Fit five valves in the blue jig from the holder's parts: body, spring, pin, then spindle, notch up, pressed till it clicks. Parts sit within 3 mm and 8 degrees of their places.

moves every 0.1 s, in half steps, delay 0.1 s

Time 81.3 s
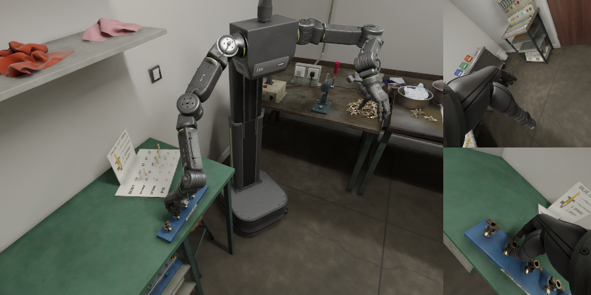C539 R440699399497599484404502527011t512522605i512555606m505537557r492535551l481534546e461618466 L645637468500600500456500590081t513510603i518411604m503410605r489410602l476412586e668589558

Rm500501503r500500502
R500484504493500500500
R499464509486500501500t500502500i500497500m500499503r500499503l500500502
R493452528478496501500t501503499i501496499
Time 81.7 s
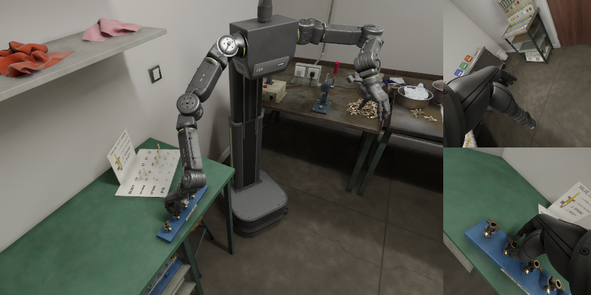C539 R440698399497598481404502527013t512522605i512557606m506537561r492534553l482533549e458617467 L645637468500600500456500590081t513510603i518411604m503410605r489410602l476412586e668589558

R483452557477492500500t501508498i501492498m500499500r500500501l500500499
R473464588478488501500t500503500i500497500m500500501r500500501l501500500
R464480615483486502500t500502500i500497500m499500500
R462498630488484500500t500502499i501496499m500500498r500500498l500500499
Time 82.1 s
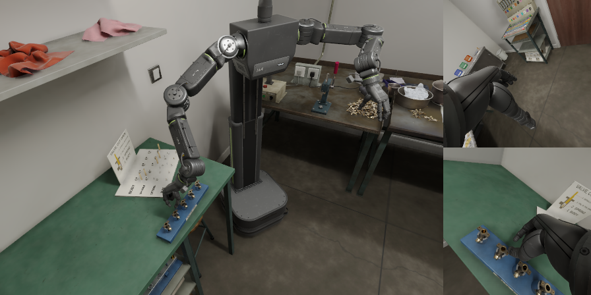C539 R438692407497595470403504523005t513527604i513552605m506536562r492534555l482533549e442607477 L644637468500600500456500590081t513510603i518411604m503410605r489410602l476412586e668589558

R460510638495482501500t500500501i500501500m500500501r500500501l500500501
R465516625499484502500t500499501i500502501m500500501r500500501
R471514599502488501500i499503501r500500501l500500501
R478512575504490500500
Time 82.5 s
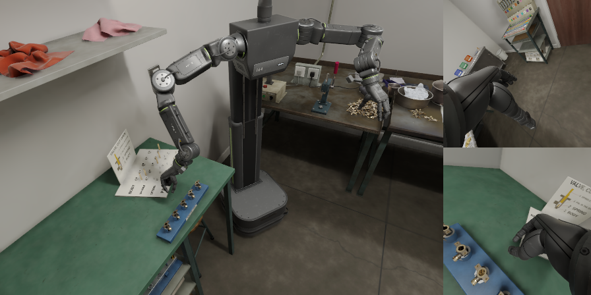C539 R432693427498594466401503514005t513527605i513552605m505536562r492534556l482533550e433596483 L645637468500600500456500590081t513510603i518411604m503410605r489410602l476412586e668589558

R482510559e487482515
R485510554504494500500e485496526
R485510551504494500500e484498528
R481510561506492501500e482496531
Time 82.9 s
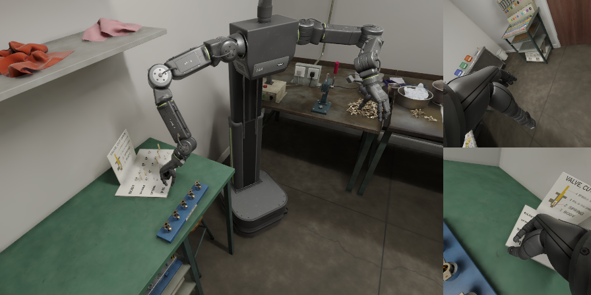C539 R429695436500595468401503510006t513526605i513552605m505536563r492534555l482533550e431594487 L645637468500600500456500590081t513510603i518411604m503410605r489410602l476412586e668589558

R476512574511490502500e481492533
R473514584513490501500e479488536
R472514592518488501500e471510575
R471512599520490502500e462538630
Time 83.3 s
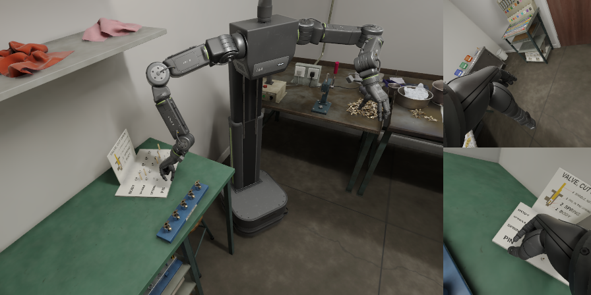C539 R426698449501597475400502504006t513526605i513552605m505536563r492534555l482533550e428593493 L645637468500600500456500590081t513510603i518411604m503410605r489410602l476412586e668589558

R466504603521490503500e466560676
R462498614526490503500e482570704
R462494626527490502500e506574714
R468490636524490502500e536574723
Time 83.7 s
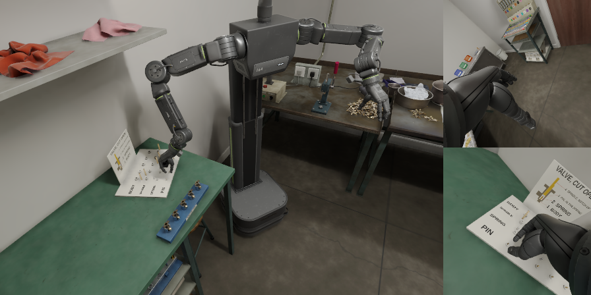C539 R422699463502599486400502499006t513526605i513552605m505536563r492534555l482533550e424603521 L644637468500600500456500590081t513510603i518411604m503410605r489410602l476412586e668589558

R469488642517490503500e565570724
R473488644511492504500e592564714
R476492643508492502500e609552692
R478502639508492502500e616542663
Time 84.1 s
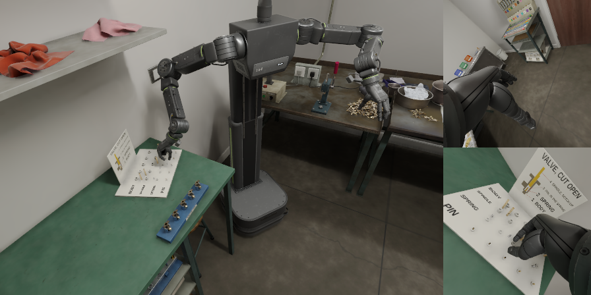C539 R417698485501600496400501494006t513526605i513552605m505536563r492534555l482533550e435612555 L645637468500600500456500590081t513510603i518411604m503410605r489410602l476412586e668589558

R480512627e611534628
R485526595505494503500e595538584
R491532560e572538548
R496528530
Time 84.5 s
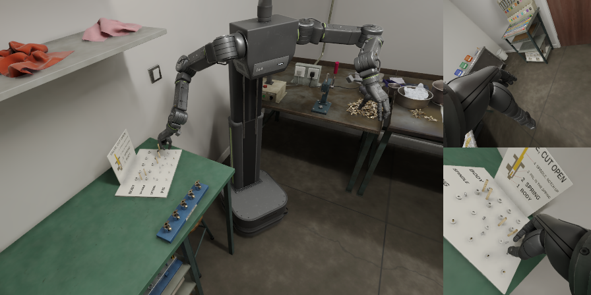C539 R413699504501600500400500490006t513526605i513552605m505536563r492534555l482533550e450618571 L645637469500600500456500590081t513510603i518411604m503410605r489410602l476412586e668589558

hold
R500508504
hold
hold
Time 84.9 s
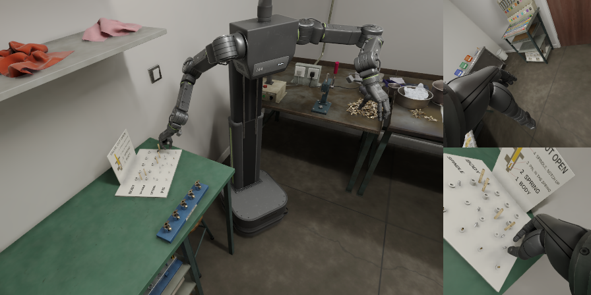C539 R413702506500600500401500490006t513526605i513552605m505536563r492534555l482533550e453620572 L645637468500600500456500590081t513510603i518411604m503410605r489410602l476412586e668589558

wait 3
R498502499
hold
hold
R500500500
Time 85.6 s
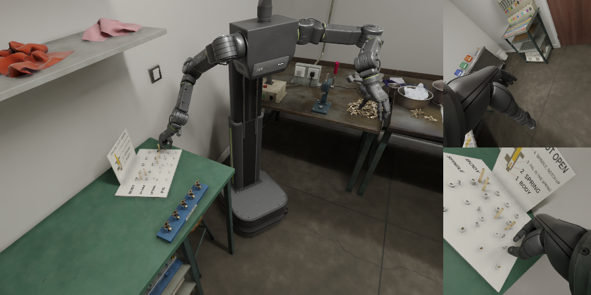C539 R413702506500600500401500490006t513526605i513552605m505536563r492534555l482533550e453620572 L645637469500600500456500590081t513510603i518411604m503410605r489410602l476412586e668589558

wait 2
R500516500
R500532500
R500542500
R498542499
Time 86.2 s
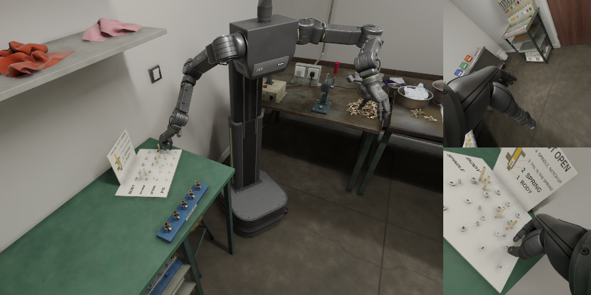C539 R413705506500600500401500490006t513526605i513552605m505536563r492534555l482533550e454623571 L645637469500600500456500590081t513510603i518411604m503410605r489410602l476412586e668589558

R499530502
R499516502
hold
hold
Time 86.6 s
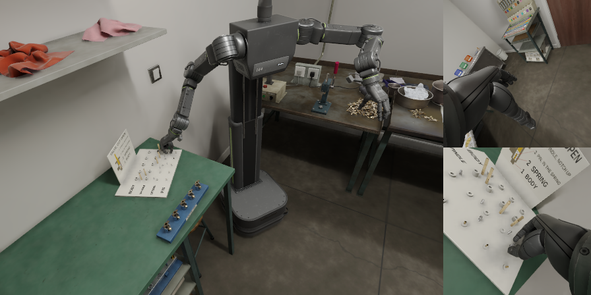C539 R413710506500600500401500490006t513526605i513552605m505536563r492534555l482533550e455625569 L645637469500600500456500590081t513510603i518411604m503410605r489410602l476412586e668589558

hold
R500500500t500506500i501495500
hold
Rt500502500i501497500
Rt500504499i500497499m500500499r500500499l500500499
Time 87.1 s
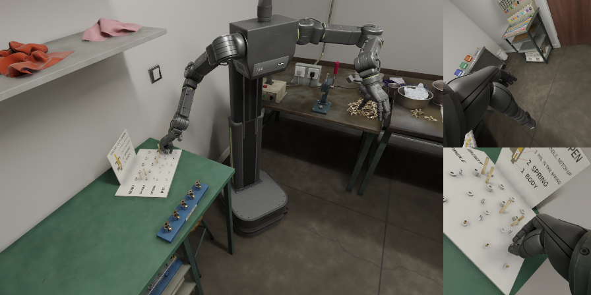C539 R413710506500600500401500490000t513531605i514548606m505536563r492534555l482533550e455625569 L645637469500600500456500590081t513510603i518411604m503410605r489410602l476412586e668589558

Rt500501500i500498500m500501500r499500500l501500500
Ri500499500
Rt500502499i500498499m500500499r500500499l500500499
Rt500504499i500497499
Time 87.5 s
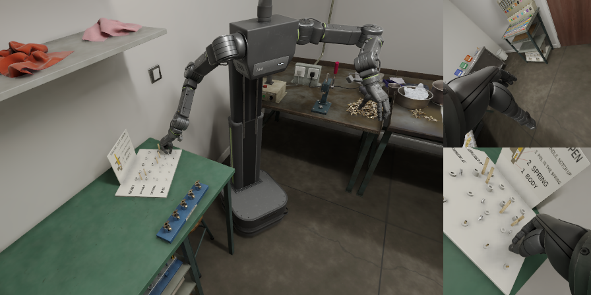C539 R413710506500600500401500490000t513531605i514547606m505537562r491534555l482533550e455625569 L645637469500600500456500590081t513510603i518411604m503410605r489410602l476412586e668589558

Rt500503499m500499498
Rt500503499
Rr500500499
R500488500m500500499l500500499
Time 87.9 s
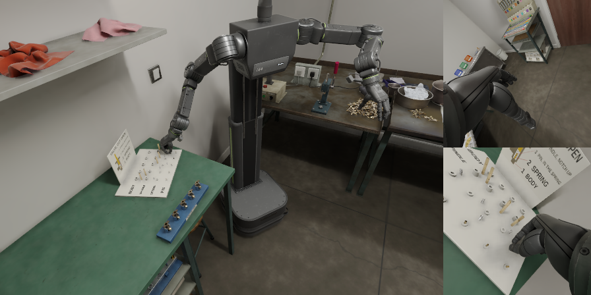C539 R413710506500600500401500490000t513532604i513547605m505536561r492534554l482533549e455625569 L645637469500600500456500590081t513510603i518411604m503410605r489410602l476412586e668589558

R501468498
R512448484500496500500
R528436459498490499500e480476502
R548438428498482499500e479490488
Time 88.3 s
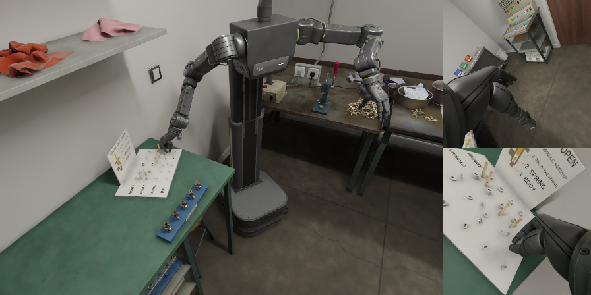C539 R414705505500600500401500489000t513532604i513547605m505537560r492534553l482533548e454622571 L645637469500600500456500590081t513510603i518411604m503410605r489410602l476412586e668589558

R565450406498476499500e496522475
R576464392498474499500e506546462
R580476385497472501500e521568452
R581482383497470501500e516568440
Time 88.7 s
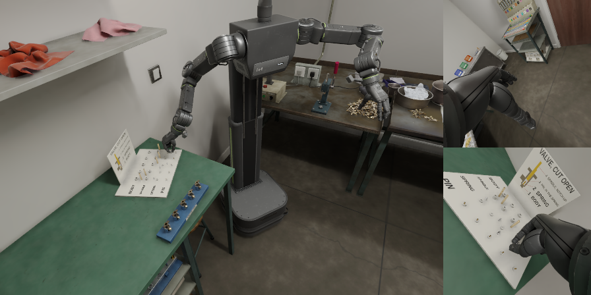C539 R424697490500600499403500477000t513532604i513547605m505537560r492534553l482533548e453627566 L645637469500600500456500590081t513510603i518411604m503410605r489410602l476412586e668589558

R582488381497470501500e509562429
R582488381497470501500e497552420
R582490381498472499500e492546410
R582488381498472499500e493542404
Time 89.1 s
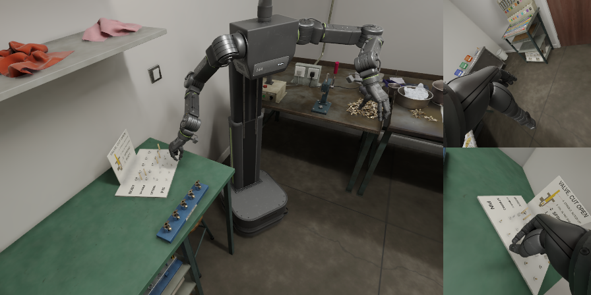C539 R437695471500600498408499461000t513532604i513547605m505537560r492534553l482533548e454637554 L645637468500600500456500590081t513510603i518411604m503410605r489410602l476412586e668589558

R584488382500474500500e497540397
R583486384500476500500e510542395
R579484386503478499500e580576405
R571484400503480499500e627588419
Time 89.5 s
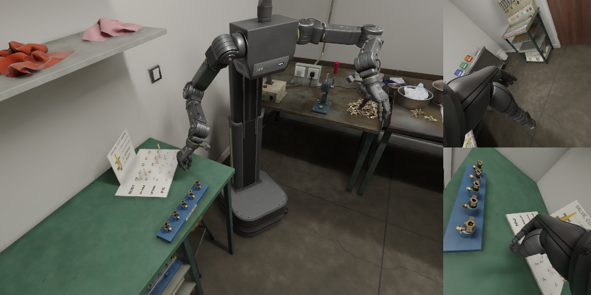C539 R450694452500600499414499449000t513532604i513547605m505537560r492534553l482533548e456644538 L645637468500600500456500590081t513510603i518411604m503410605r489410602l476412586e668589558

R562486420503484499500e639580435
R544490447e604550451
R526496471500494500500e561526470
Re529510486
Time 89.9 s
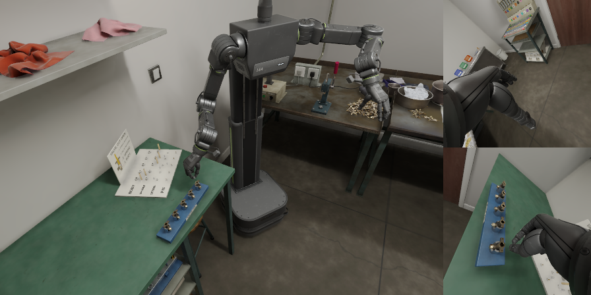C539 R459692440500600501418500442000t513532604i513547605m505537560r492534553l482533548e474654529 L645637468500600500456500590081t513510603i518411604m503410605r489410602l476412586e668589558

hold
hold
hold
hold
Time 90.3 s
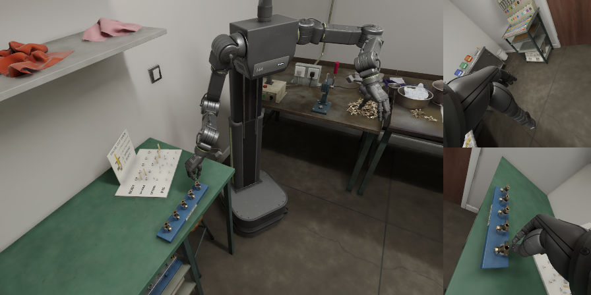C539 R460692438500600500419500441000t513532604i513547605m505537560r492534553l482533548e475655528 L645637469500600500456500590081t513510603i518411604m503410605r489410602l476412586e668589558

R499510502
R498520503
R498526503
R498524503
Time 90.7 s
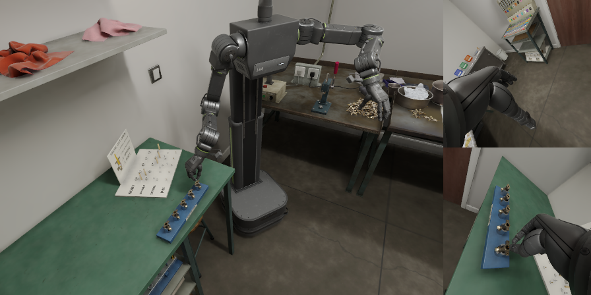C539 R460694439500600500419500442000t513532604i513547605m505537560r492534553l482533548e476655529 L645637468500600500456500590081t513510603i518411604m503410605r489410602l476412586e668589558

R499516502
hold
hold
hold
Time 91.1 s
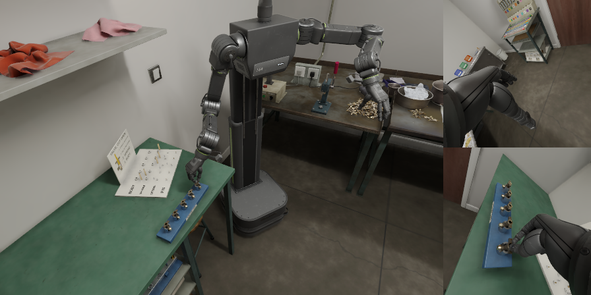C539 R460696439500600500419500442000t513532604i513547605m505537560r492534553l482533548e476655529 L645637468500600500456500590081t513510603i518411604m503410605r489410602l476412586e668589558

R499500502
hold
hold
hold
hold
R498498503
hold
hold
R499500502
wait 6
Rt500501500i500499500
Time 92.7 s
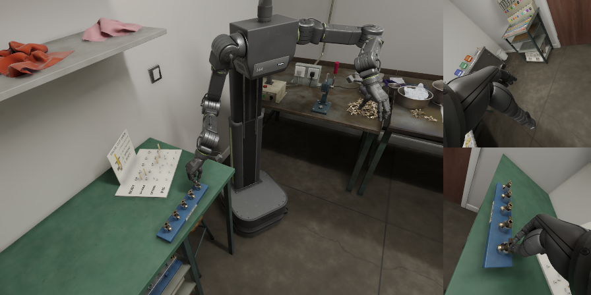C539 R460696439500600500419500441000t513532604i513547605m505537560r492534553l482533548e476655529 L645637468500600500456500590081t513510603i518411604m503410605r489410602l476412586e668589558

Rt500499500i500501500
Rt500498500i500501500
Rt500498500i500502500
Rt500497500i499503500
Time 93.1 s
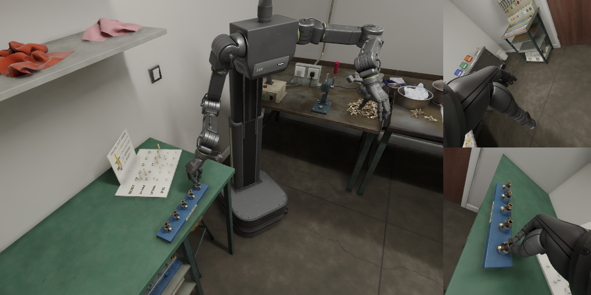C539 R460696439500600500419500441000t513530604i513548605m505537560r492534553l482533548e476655529 L645637468500600500456500590081t513510603i518411604m503410605r489410602l476412586e668589558

Rt500497500i499504500m500500501
Rt500497500r500500501l500500501
Ri500502500m500500502r500500502
hold
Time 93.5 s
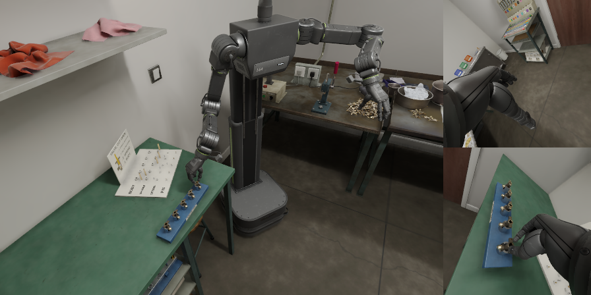C539 R460696439500600500419500441004t512527605i513552605m505537561r492534554l482533549e476655529 L645637468500600500456500590081t513510603i518411604m503410605r489410602l476412586e668589558

Rl501500501
Rl501500501
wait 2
R497478501
R492460507e504502498
R468456519502504501500e506502506
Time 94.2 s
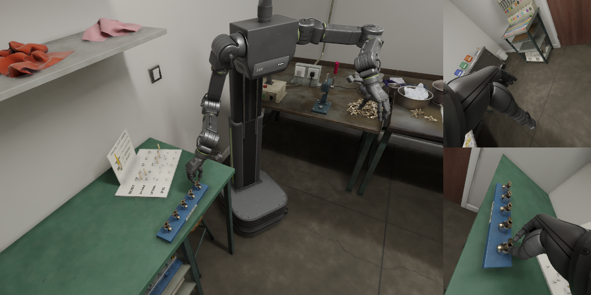C539 R459694439500600500419500441005t512527604i513552605m505537562r492534555l482533550e476655529 L645637468500600500456500590081t513510603i518411604m503410605r489410602l476412586e668589558

R441466535504508500500e506500517
R412488553506512501500e495494529
R393506566506514501500e481490537
R383518576507518504500e472486544
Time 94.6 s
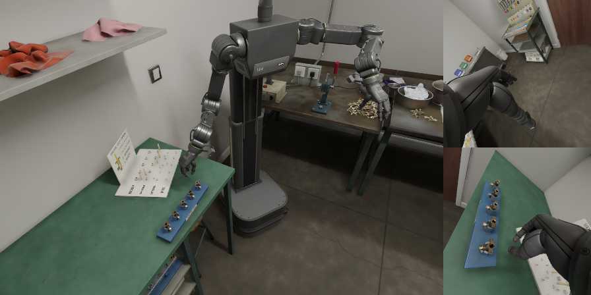C539 R448691446500600503416501446005t512527604i513552605m505537562r492534555l482533550e475654533 L645637468500600500456500590081t513510603i518411604m503410605r489410602l476412586e668589558

R382522580509520505500e469482542
R382520585509522508500
R385516588511522509500
R384512593511524509500
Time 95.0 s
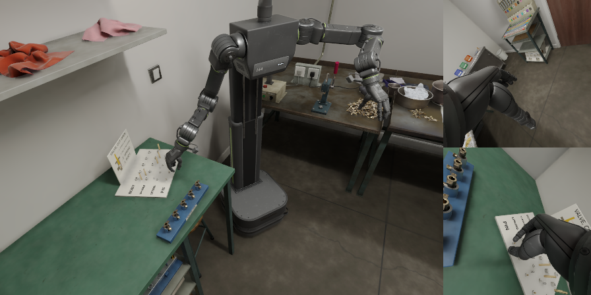C539 R430694458498600507410501455005t512527604i513552605m505537562r492534555l482533550e471652539 L645637468500600500456500590081t513510603i518411604m503410605r489410602l476412586e668589558

R386512594512524507500
R390518591510524506500
R399528587510524506500
R422538568509518505500
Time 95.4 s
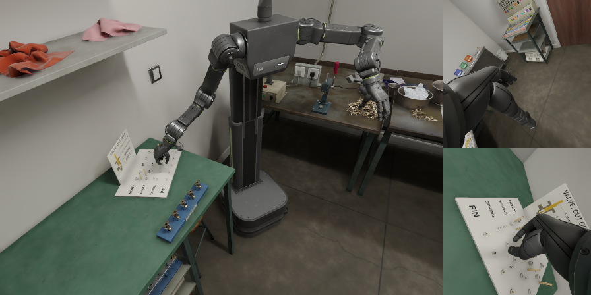C539 R413697473496599514406501467005t512527604i513552605m505537562r492534555l482533550e467649544 L645637469500600500456500590081t513510603i518411604m503410605r489410602l476412586e668589558

R448542546505512503500
R473532524503506502500
R489518512
hold
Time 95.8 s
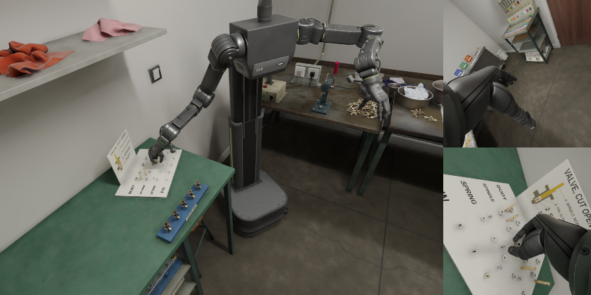C539 R406702478496599517404500472005t512527604i513552605m505537562r492534555l482533550e467648544 L645637468500600500456500590081t513510603i518411604m503410605r489410602l476412586e668589558

hold
hold
hold
R499516502e497500498
R499532502e499502495
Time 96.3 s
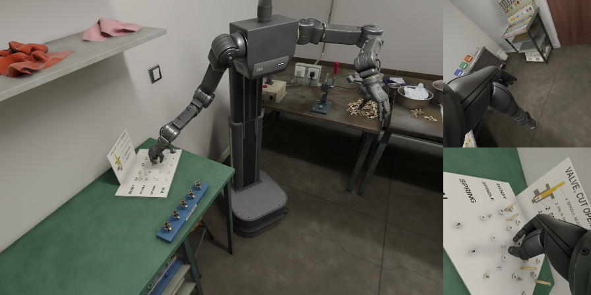C539 R406703479495598517404500472005t512527604i513552605m505537562r492534555l482533550e467648544 L645637468500600500456500590081t513510603i518411604m503410605r489410602l476412586e668589558

R499542502
R500540500
R502528501
R501516503
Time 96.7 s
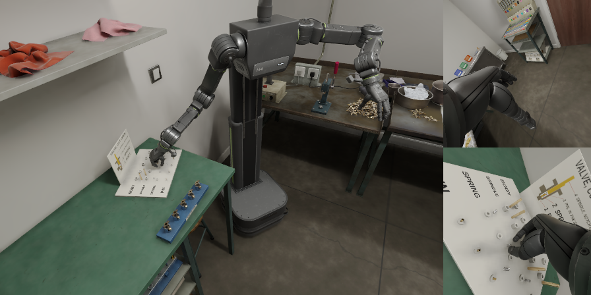C539 R406709479495598517404500472005t512527604i513552605m505537562r492534555l482533550e467649542 L645637468500600500456500590081t513510603i518411604m503410605r489410602l476412586e668589558

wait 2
R499500502
hold
Rt500503500i500497500
Ri500498499
Rt500503499i500497499m500500499r500500499l500500499
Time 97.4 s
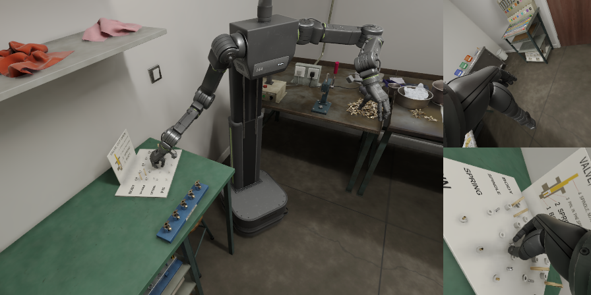C539 R406710479495598517404500472003t513528605i513551606m505537562r492534555l482533550e467649542 L645637468500600500456500590081t513510603i518411604m503410605r489410602l476412586e668589558

Rt500503500i500497500m500500501r500500501l500500501
Rt500502499i500499500m500500499r500500499l500500499
Rt500501500i500499500
Rm500500501r500501500l500500501
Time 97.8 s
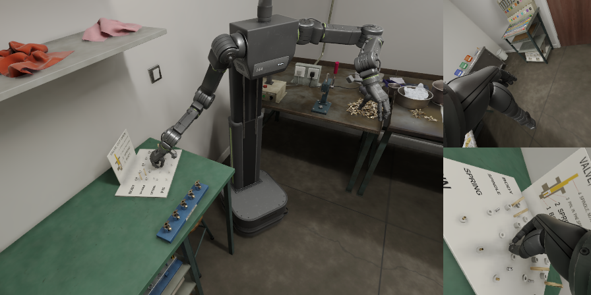C539 R406710479495598517404500472000t513531604i513548605m505537562r492534555l482533549e467649542 L645637468500600500456500590081t513510603i518411604m503410605r489410602l476412586e668589558

Rt500501500i500498500m500499500l501500500
Rm500500499r500500499
Rm500500498l500500499
Rt500502500r500500498l500500499
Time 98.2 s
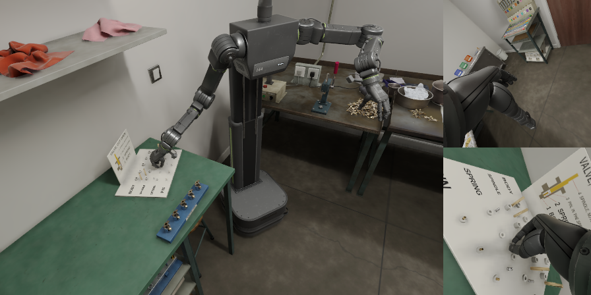C539 R406710479495598517404500472000t513531604i513547605m505536561r492534555l483533549e467649542 L645637468500600500456500590081t513510603i518411604m503410605r489410602l476412586e668589558

Rm500500499
hold
Rt500502499i500498499
hold
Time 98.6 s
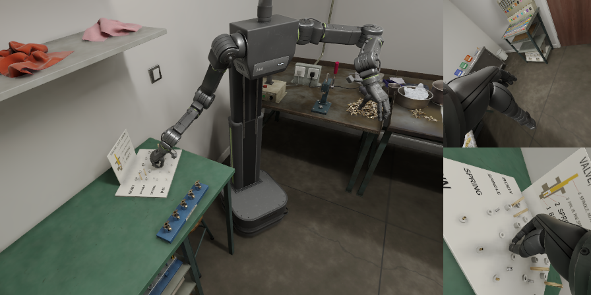C539 R406710479495598517404500472000t513531604i513547605m505537560r492534553l482533548e467649542 L645637468500600500456500590081t513510603i518411604m503410605r489410602l476412586e668589558

R499496502
R500478500i500498500
R506458494
R523444472500496500500l500500499
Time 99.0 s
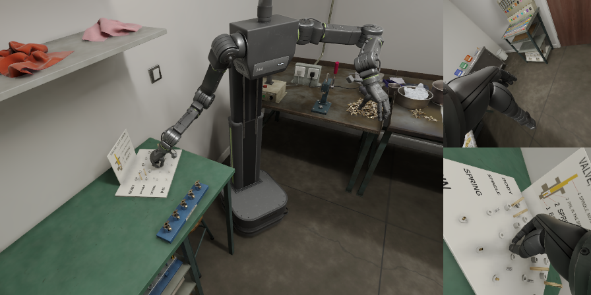C539 R406708478495598517404500472000t513532604i513547605m505537560r492534553l482533548e467649543 L645637468500600500456500590081t513510603i518411604m503410605r489410602l476412586e668589558

R547442446500490500500
R569452420502486501500
R583466404502484501500e507516451
R590476395502482501500e511516441
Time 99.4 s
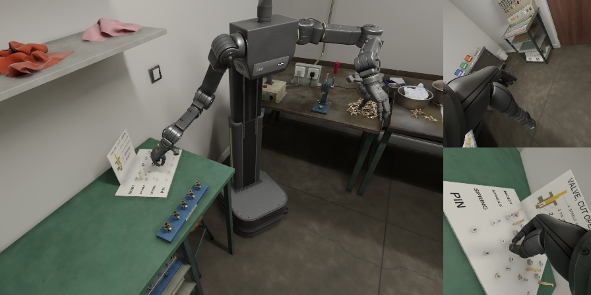C539 R415700468494598517406500467000t513532604i513547606m505536560r492534553l482533548e468651539 L645637469500600500456500590081t513510603i518411604m503410605r489410602l476412586e668589558

R594480393500480500500
R597480392498480499500e527520428
R597478395498478499500e556526419
R600478394499478497500e580530412
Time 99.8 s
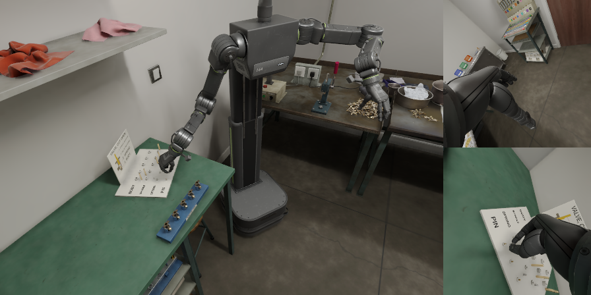C539 R430697450492598516410500457000t513532604i513547606m505536560r492534553l482533548e472654528 L645637468500600500456500590081t513510603i518411604m503410605r489410602l476412586e668589558

R599478396499478497500e589524408
R599478396498478499500e583516412
R593478401498480499500e570506418
R579482419498482499500e553500431
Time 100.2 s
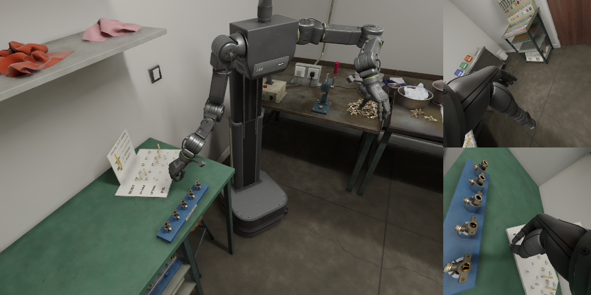C539 R444694436491598516415500448000t513532604i513547606m505536560r492534553l482533548e485657514 L645637468500600500456500590081t513510603i518411604m503410605r489410602l476412586e668589558

R559486437498486499500e537496447
R535490463
R517494482
hold
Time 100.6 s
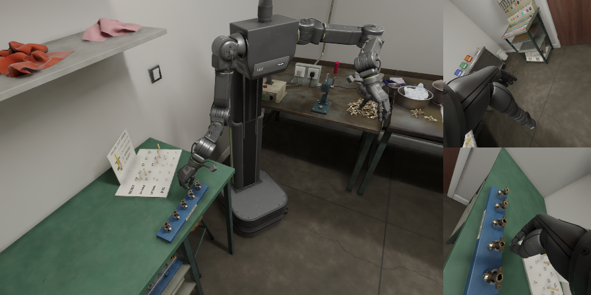C539 R453692426490598514419500442000t513532604i513547606m505536560r492534553l482533548e489656508 L645637468500600500456500590081t513510603i518411604m503410605r489410602l476412586e668589558

hold
hold
hold
R500512500
R499522502
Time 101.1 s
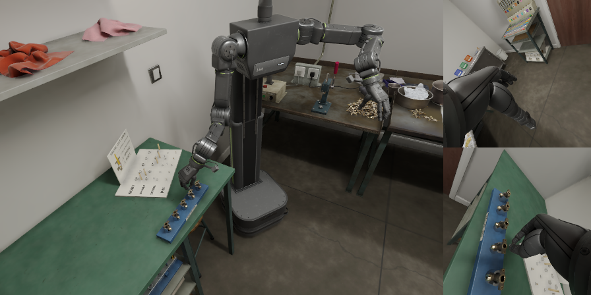C539 R453692425490598514419500441000t513532604i513547606m505536560r492534553l482533548e489656508 L645637468500600500456500590081t513510603i518411604m503410605r489410602l476412586e668589558

R499528502
R499524502
R499516502
hold
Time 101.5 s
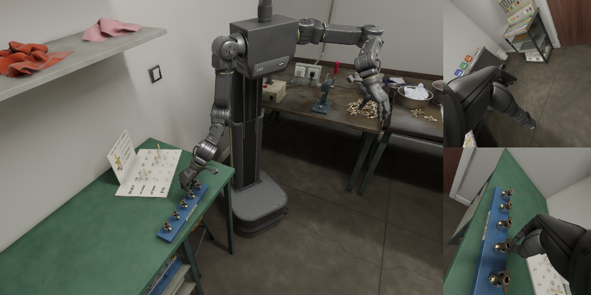C539 R453696425490598514419500441000t513532604i513547606m505536560r492534553l482533548e490657508 L645637468500600500456500590081t513510603i518411604m503410605r489410602l476412586e668589558

hold
hold
hold
Rt500501500i500499500
Rt501500500i500499500
